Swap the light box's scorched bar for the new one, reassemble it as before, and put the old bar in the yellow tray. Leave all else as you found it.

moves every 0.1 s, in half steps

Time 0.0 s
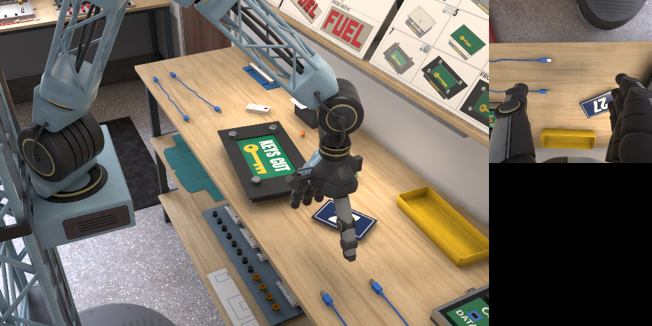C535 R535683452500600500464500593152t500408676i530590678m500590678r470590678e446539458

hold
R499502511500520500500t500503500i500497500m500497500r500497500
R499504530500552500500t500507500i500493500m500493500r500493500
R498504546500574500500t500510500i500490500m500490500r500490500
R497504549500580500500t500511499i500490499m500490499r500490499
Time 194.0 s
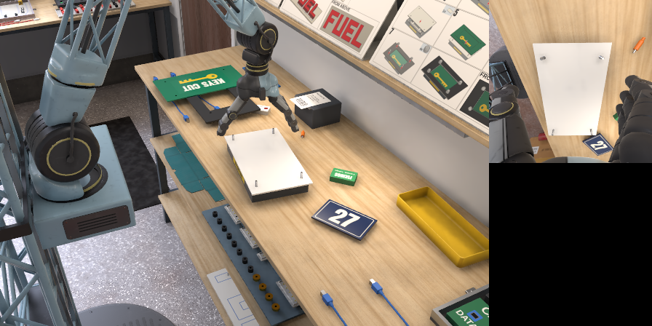C535 R503691563500600501597500523152t500394668i530603670m500603670r470604670e441538513

R517500455498488499500
hold
hold
hold
R500500500
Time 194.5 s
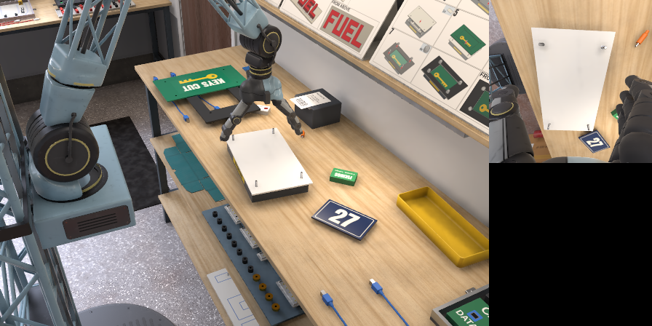C535 R504691560500600500596500526152t500394668i530603670m500603670r470604670e442537510

R502508490
R508524475501500498500
R512544461501500494500
R515558454502500492500
R511562463
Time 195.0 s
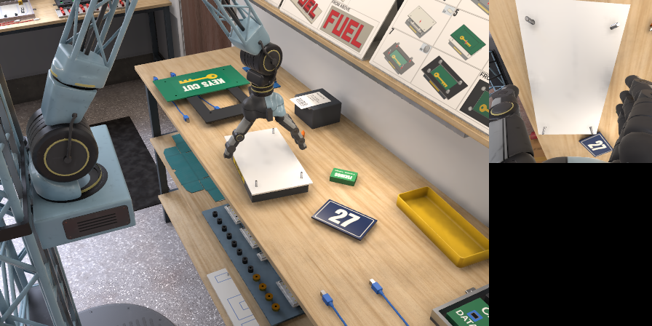C535 R507702551504600501596496526152t500394668i530603670m500603670r470604670e446539511

R506554483
R500536496
R500514500
hold
hold
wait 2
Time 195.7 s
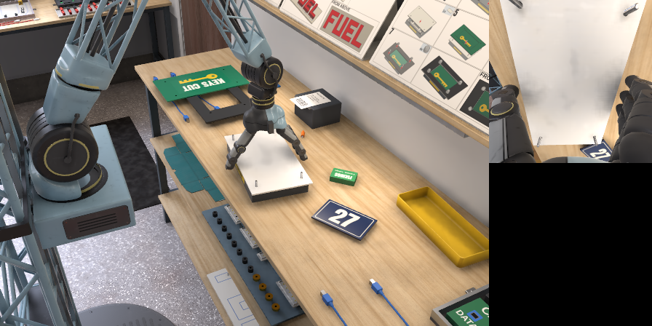C535 R507708550504600501596496526152t500394668i530603670m500603670r470604670e451542513

Rt500502502i500498502m500497502r500496503
Rt500506504i500495504m500494504r500492505
Rt500509506i500491506m500491506r500489507
Rt500510505i500489506m500489506r500492504
Rt500507504i500492504m500494503r500492503
Rt500501501i500493503m500498501r500497501
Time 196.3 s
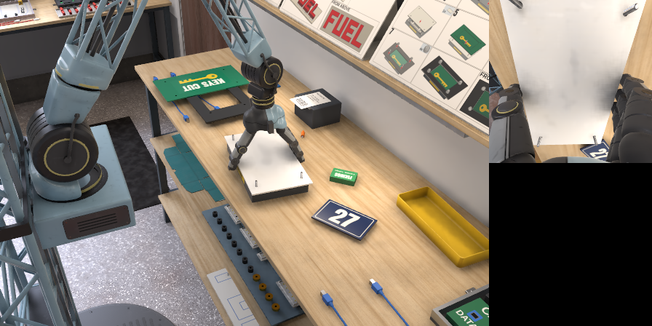C535 R507708550504600501596496526152t500401672i530594676m500595676r470594676e451542513

Rt500506503i500496502m500495502r500494503
Rt500521508i500490504m500489504r500488505
Rt500535511i500484505m500482506r500481506
Rt500537511i500481506m500480507r500479507
Rt500536511i500481506m500479507r500478507
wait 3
R500502500
R500500500
R500498500
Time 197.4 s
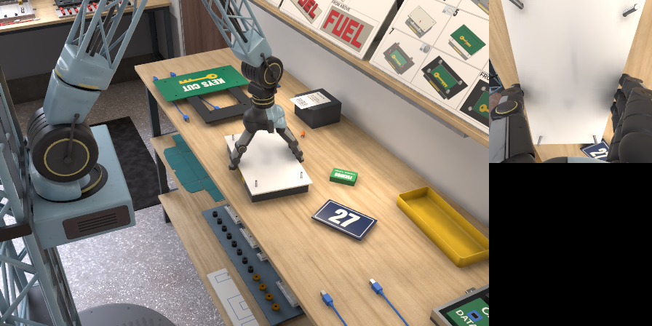C535 R507707550504600501596496527152t500403674i530593676m500593677r470593676e451542512

R500496500
R500492500
R500488500
R500488500
R500490500
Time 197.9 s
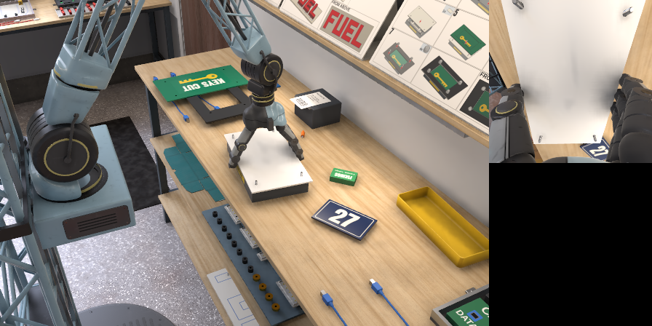C535 R507706550504600501596496526152t500403674i530593676m500593677r470593677e450541512

R500492500
hold
hold
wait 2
R500494500
R500490500
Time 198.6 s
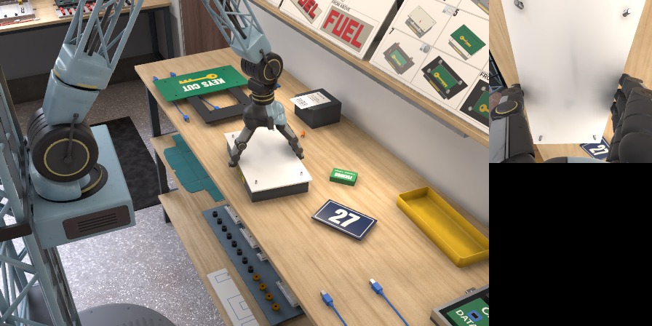C535 R507705550504600501596496526152t500403674i530593676m500593677r470593677e449541511

R500488500
R500486500
R500484500
R500478500
R500470500500506500500
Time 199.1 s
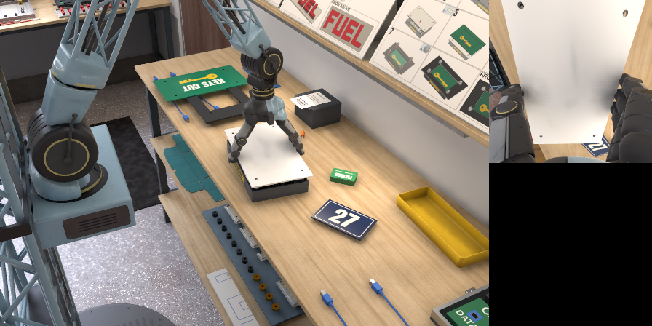C535 R507701550504600501596496527152t500403674i530593676m500593677r470593677e446539510

R499464502500512500500
R497466507500514500500
R495474515500514500500
R490484526500516500500
R484492539500518500500
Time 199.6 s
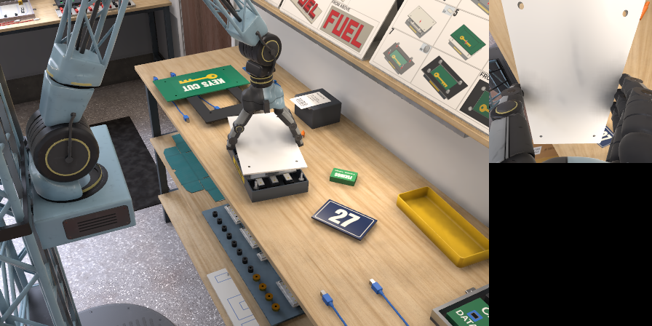C535 R506694553505600500599495515152t500403674i530593676m500593677r470593677e440537510

R481498555500520500500
R476500564500524500500
R473500571499528502500
R471498575500530500500e495510538
R472498578500530500500e493510539
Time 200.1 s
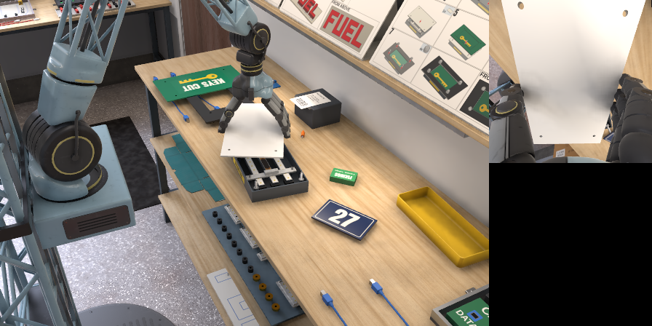C535 R500693569504600499600496492152t500403674i530593676m500593677r470593677e438538520

R471498575500530500500
R472498578500530500500
R472498578502530501500
R471500575502530501500
R473498576500530500500
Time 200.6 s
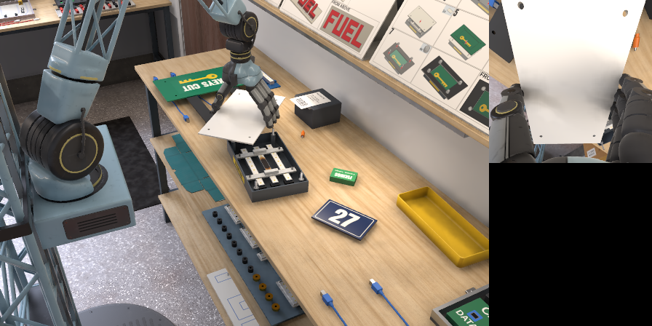C535 R491693592503600498592496460152t500403674i530593676m500593677r470593677e435542532

R470498577500530500500
R473500576500530500500
R471500575503530499500
R473498576503530499500
R473498576500530500500
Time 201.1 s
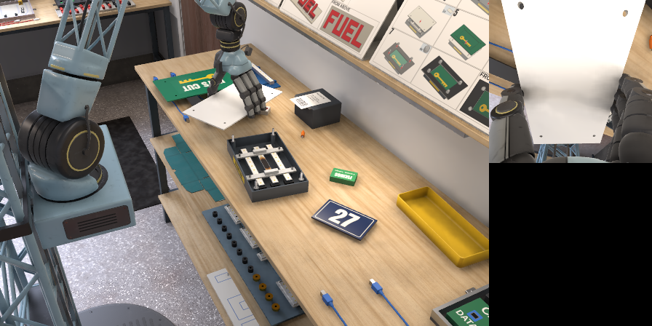C535 R483693613503600497576496435152t500403674i530593676m500593677r470593677e430547545

R471500575500530500500t500534510m500479507r500477507
R473500571502528501500
R476498564502526501500
R481502553500522500500
R485512541500518500500
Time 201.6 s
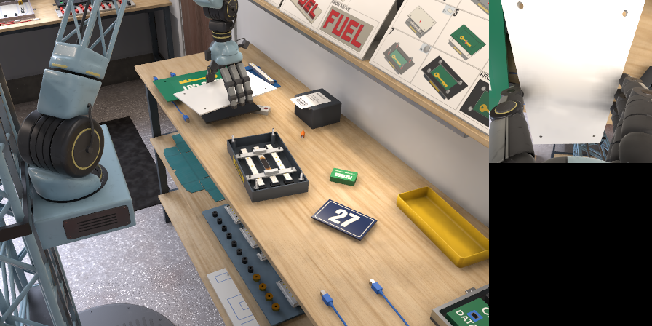C535 R477694631502600496556496417152t500403673i530593677m500593677r470593677e426553557

R490522526502516501500t500532510i500483506m500480506r500479507
R496532514502516501500t500530510i500484506m500481506r500480507
R497538505501514498500t500529510m500482506r500481507
R499536502501512498500t500528509i500485505m500483506
R498520499500508500500t500527509i500486505m500484506r500482506
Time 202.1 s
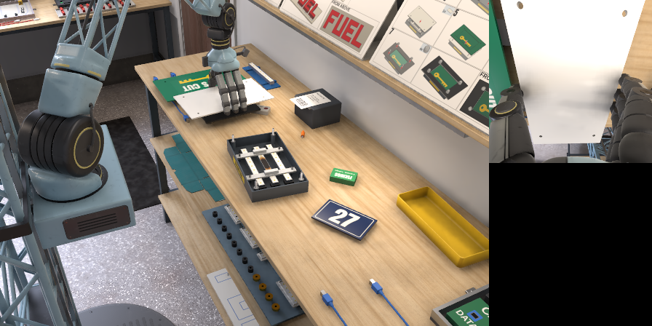C535 R475703635501600496544496410152t500403673i530593677m500593677r470593677e426558563

Rt500525509i500487504m500485505r500483505
Rt500524509i500488504r500484505
R500498500t500522508i500489504m500486505r500485505
Rt500527510i500487505m500484506r500483506
Rt500535511i500484506m500481506r500480507
R501506498500502500500t500536511i500483506m500480506r500479507
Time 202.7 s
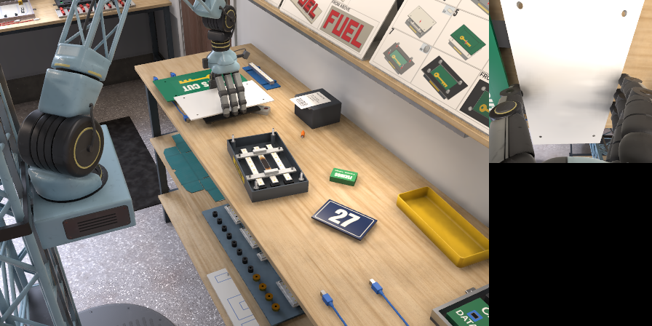C535 R475704635501600496542496409152t500402673i530592677m500592677r470593677e426559564

R501518498
R501528498
R499528497
R499522497
R500518500t500531510i500485505m500483506r500481506
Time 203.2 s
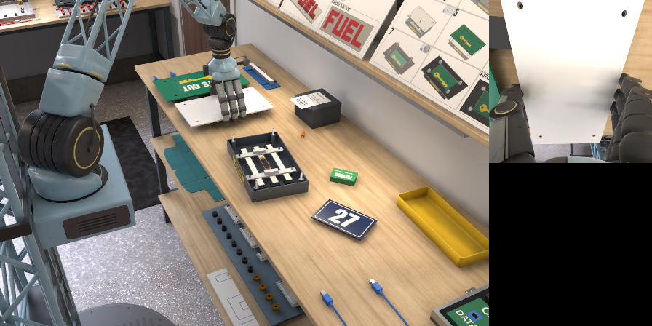C535 R475710634501600496541495409152t500403673i530592677m500592677r470593677e427562567

R500512500t500528510i500487505m500484506r500482506
Rt500526509i500488504m500485505r500484505
Rt500524509i500488504m500485505
Ri500489504m500486505r500485505
Rt500523508
R500502500t500512505i500495502m500493503r500493503
Rt500501500i500501500m500501500r500501500
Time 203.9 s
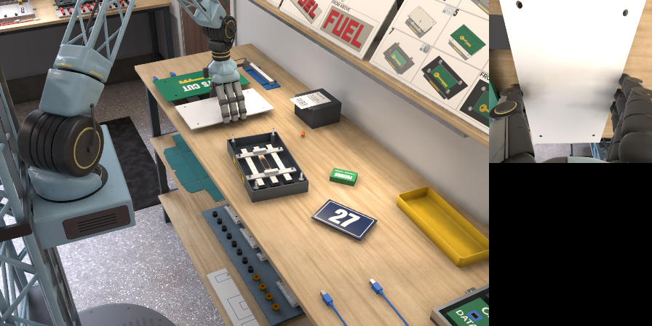C535 R475712635502600495542495409152t500402673i530593677m500593677r470593677e427563568

Rt500499500
Rt500499500i500501500m500500499r500500499
Ri500500499m500500499r500500499
Rt500500499i500501499m500501499r500501499
Rt500496497i500505497m500505497r500505497
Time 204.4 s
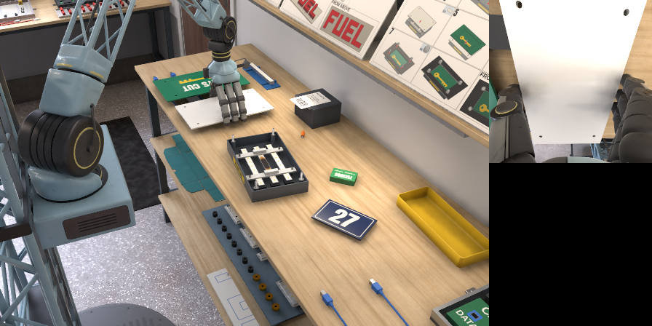C535 R475712635501600496541495409152t500400672i530596675m500595675r470596675e428563568

Rt500493495i500509494m500508495r500509495
Rt500493495
Rt500496498i500504497r500505497
hold
Rt500501500
R500486500
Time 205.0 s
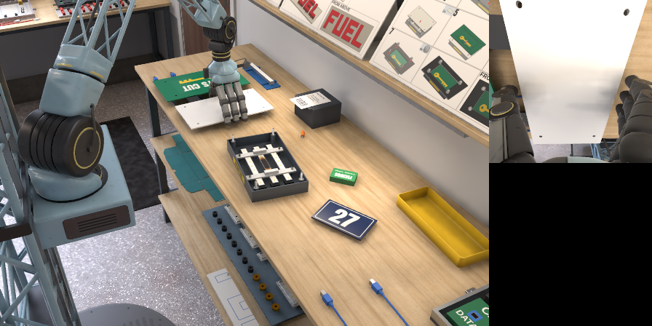C535 R475712635501600496541496409152t500393667i530603670m500603670r470604670e428563568

R500460500t500501500
R500446500e494474475
R501450498
R501468498
R500486500
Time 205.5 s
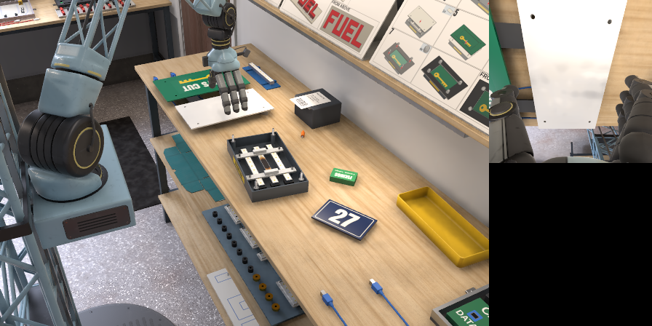C535 R475702635501600496541496409152t500394667i530603670m500603670r470604670e426558563

hold
R500500500
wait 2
Ri500501500
Rt500502502i500504498m500498501r500503498
Rt500506505i500511494m500494504r500509495
Rt500510507i500512493m500490506r500513493
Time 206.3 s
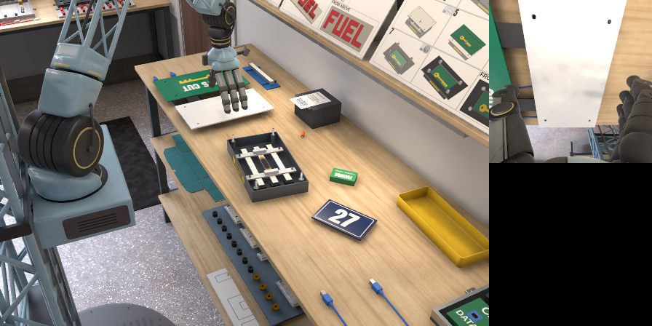C535 R475701635501600496541496409152t500395669i530607668m500601671r470607669e426558563

Rt500512507i500514491m500489507r500516489
hold
Ri500506496r500507494
Ri500505496r500503498
Ri500504497
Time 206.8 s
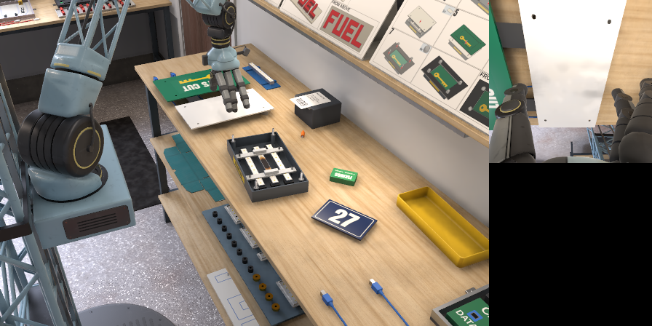C535 R475701635501600496541496409152t500407676i530622659m500591678r470623658e426558563

R501496498500496500500t500502500m500498500r500502499
R503476495500476500500t500505500m500495500
R504458486500454500500t500508500m500492500
R513458464502436501500t500510500m500490500
R522472444502426501500t500511500m500490500
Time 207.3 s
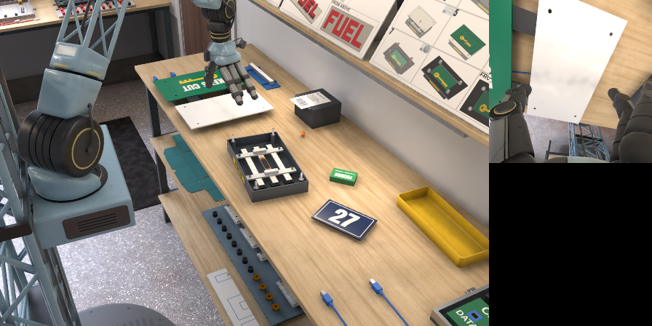C535 R476694631502600496568496426143t500415676i530625657m500582679r470625656e428553556

R528484431502424501500t500509500m500489500
R528494427500422500500t500508499m500490499
R526498426499422502500t500506499m500490499
R526500426499422502500t500506500m500490500
R528500427501424503500t500507500m500489500
